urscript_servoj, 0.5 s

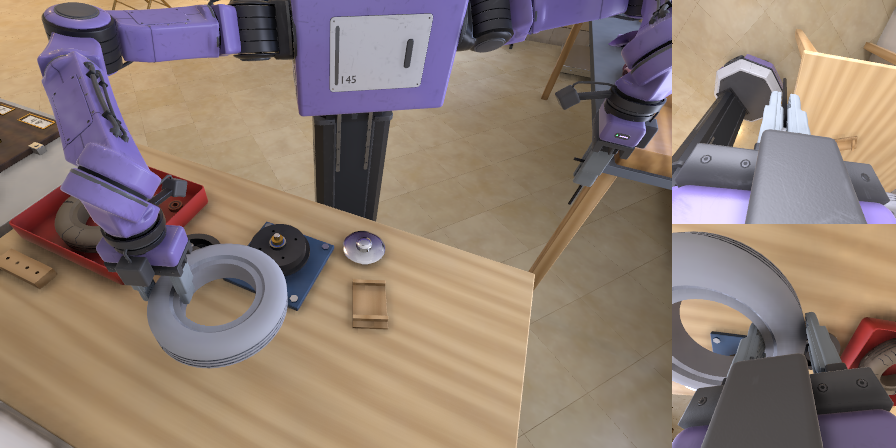R joints 113 65 63 91 -50 -102 67, 530 -399 153, 0 -3 -100, -21 -98 2, 48. L joints 137 67 52 115 -37 -108 133, 441 299 227, 0 0 -100, 83 -56 0, 8. Torso joints 712. Base. Camera 872 -206 637, -67 12 -73, 15 99 2
servoj([1.9776, 1.1298, 1.0939, 1.5833, -0.8769, -1.7737, 1.1636]) # right
rq_move(126) # right
servoj([2.3972, 1.1700, 0.9033, 2.0155, -0.6544, -1.8846, 2.3143]) # left
rq_move(233) # left
set_torso([0.712])
set_base([0.000, 0.000, 0.0000])

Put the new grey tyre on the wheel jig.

servoj([2.1000, 1.4341, 1.0549, 2.1815, -0.9196, -1.8619, 1.5270]) # right
rq_move(154) # right
servoj([2.3962, 1.1751, 0.9023, 2.0206, -0.6611, -1.8817, 2.3142]) # left
rq_move(255) # left
set_torso([0.714])
